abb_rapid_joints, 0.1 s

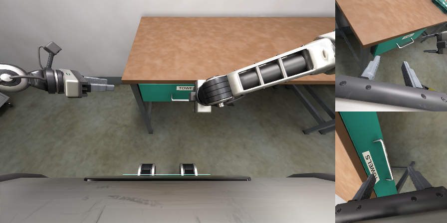R joints 98 35 -123 128 -136 69 17, 412 -123 787, 51 0 -86, -86 1 -51, 79. L joints 72 89 -87 126 -72 27 -20, 410 222 884, 49 -66 -57, -69 -69 20, 53. Torso joints 320. Base. Head 0 58. Camera 109 0 1179, 53 0 -85, 0 -100 0
T_ROB_R: MoveAbsJ [97.6,35.5,-122.6,127.8,-136.2,69.5,17.3], vmax, fine, tool0;
T_ROB_R: g_MoveTo 78.7;
T_ROB_L: MoveAbsJ [72.0,88.5,-87.2,126.1,-71.5,26.7,-19.7], vmax, fine, tool0;
T_ROB_L: g_MoveTo 53.5;
Set_torso [320.2];
Set_base [0.0,0.0,0.0];
Set_head [0.0,57.9];

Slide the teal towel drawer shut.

T_ROB_R: MoveAbsJ [103.3,40.0,-120.6,132.8,-126.0,70.5,12.3], vmax, fine, tool0;
T_ROB_R: g_MoveTo 92.7;
T_ROB_L: MoveAbsJ [72.0,88.6,-87.2,126.2,-71.6,26.7,-19.6], vmax, fine, tool0;
Set_base [0.3,0.1,0.0];
Set_head [-0.1,57.9];
